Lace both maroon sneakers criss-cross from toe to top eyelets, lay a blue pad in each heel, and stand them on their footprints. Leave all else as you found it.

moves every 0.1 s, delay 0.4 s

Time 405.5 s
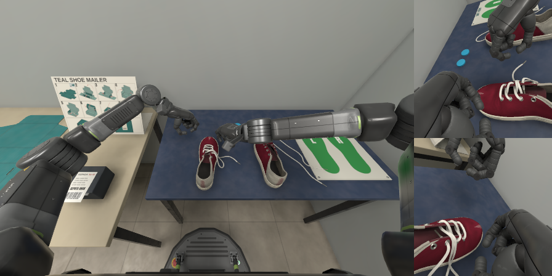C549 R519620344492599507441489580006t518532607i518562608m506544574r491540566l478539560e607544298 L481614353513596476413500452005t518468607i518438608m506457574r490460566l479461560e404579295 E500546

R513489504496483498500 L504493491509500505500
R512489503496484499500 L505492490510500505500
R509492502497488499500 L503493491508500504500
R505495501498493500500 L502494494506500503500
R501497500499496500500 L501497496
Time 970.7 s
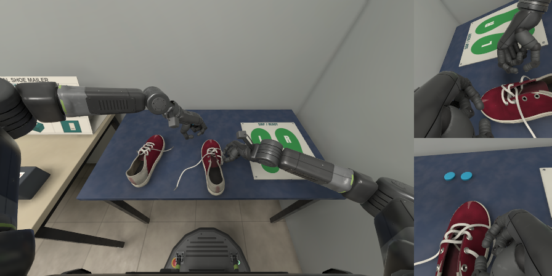C549 R518633334433574491513523597005t518533607i518562608m507543574r490540566l479539559e617591276 L489611345504600492412500452006t517468607i518438608m506456574r490460566l479461559e403540297 E500546

Rt499504500i500496500
Rt499505500i500495500
Rt500504500
Ri501495500
Ri501495500
Rt500501500i501495500
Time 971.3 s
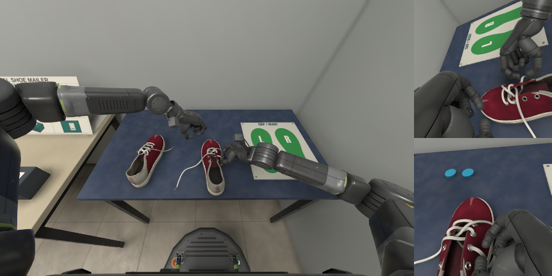C549 R517635334433574491513523597004t518533607i518561608m507543574r490540566l479539559e615593276 L489610345504600492412500452006t517468607i518438608m506456574r490460566l479461559e403540297 E500546

R500499499t500502500i500495500
Rt500504500i500495499
Rt500505499i501495498
Rt500501499i500498499
Rt500504497i501495497m500500499r500500499l500500499
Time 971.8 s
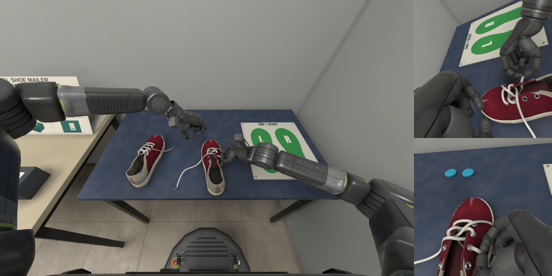C549 R517635334433574491513523597000t518537607i519553608m507543574r490540566l479539559e615593276 L489611345504600492413500452006t517468607i518438608m506456574r490460566l479461559e403540297 E500546

Rt500505497i501494496m500500497r500500497l501500497
hold
Rm500500497r500500497
Rm500500497r500500497l500500498
Rm500500497l500500498
Rm500500497r500500497l500500498
Rm500500497l500501498
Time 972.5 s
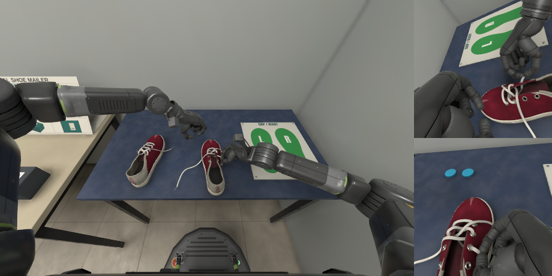C549 R517635334433574491513523597000t518538607i519551609m507543572r491540564l479539557e616593276 L489611345504600492412500452006t517468607i518438608m506456574r490460566l479461559e403540297 E500546

R500498500501498497500m500500497r499501498l500501498
R500498501503495494500
R500497502505492491500m500501498r500501499l500501499
R500496502507490489500r500501499l500501499
R499495502507488487500
R499495502508488487500r500501499
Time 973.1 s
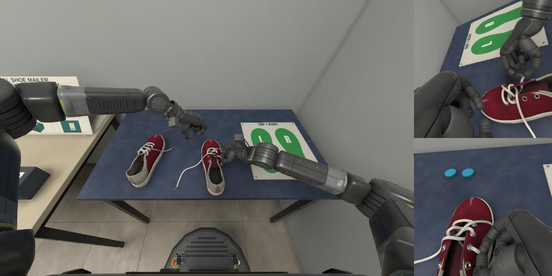C549 R517635334434575491512522597000t518538607i519551609m507543566r490540559l479540554e615593277 L489611345504600492412500452006t517468607i518438608m506456574r490460566l479461559e403540297 E500546

R499496502508488487500
R500496502508488487500
R499496502507488487500
R499496502507488487500
R498497501506487488500e495488512
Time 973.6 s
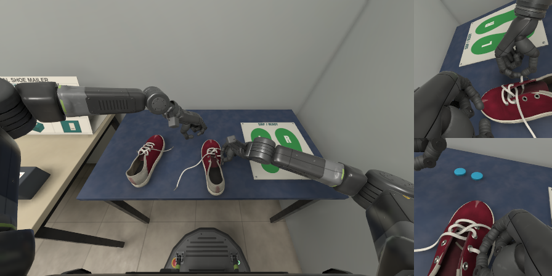C549 R517634335451587490498510599000t518538607i519551609m507544564r490541558l478541552e613590282 L489611345504600492413500452006t517468607i518438608m506456574r490460566l479461559e403540297 E500546

R498497501506486489500
R498496502506485489500
R497497501505485489500
R497496502505485490500
R497497501505485490500
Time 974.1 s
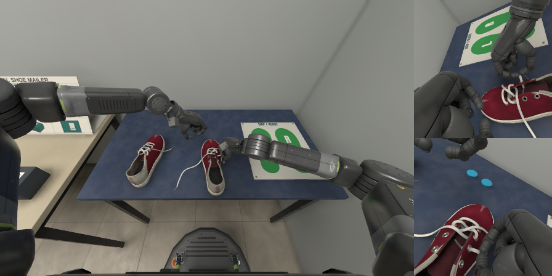C549 R518633337473596494478500598000t518538607i519551609m507544564r490542558l478541552e611586287 L489611345504600492412500452006t517468607i518438608m506456574r490460566l479461559e403540297 E500546

R498496501505485490500
R497497501505485490500
R498497501505485490500
R498497501505486490500
R498497500504489493500
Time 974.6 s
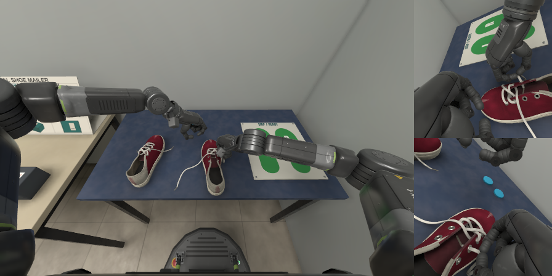C549 R517632338492600499453497588000t518538607i519551609m507544564r490542558l478541552e608581292 L489611345504600492413500452006t517468607i518438608m506456574r490460566l479461559e403540297 E500546

R498498499502493495500
hold
R500498499501499499500
hold
hold
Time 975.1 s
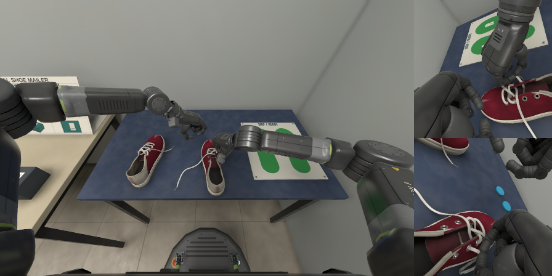C549 R517631339507599507433499574000t518538607i519551609m507544564r490542558l478541552e606577295 L489611345504600492412500452006t517468607i518438608m506456574r490460566l479461559e403540297 E500546

hold
R500500500497501504500
R501500500494502507500
R502501500491503511500
R502502500489503513500
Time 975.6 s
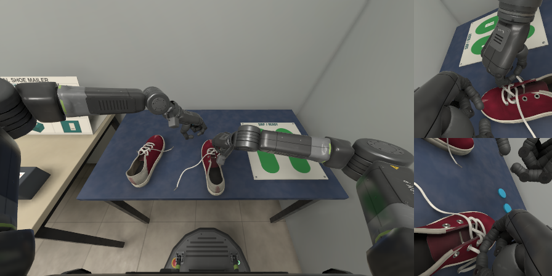C549 R517631339509599509431500572000t518538607i519551609m507544564r490542558l478541552e605576296 L489611345504600492412500452006t517468607i518438608m506456574r490460566l479461559e403540297 E500546

R502502500487504515500e510500492
R502501500488504515500
R502501500489504514500
R502502499489503513500
R501501499491503510500
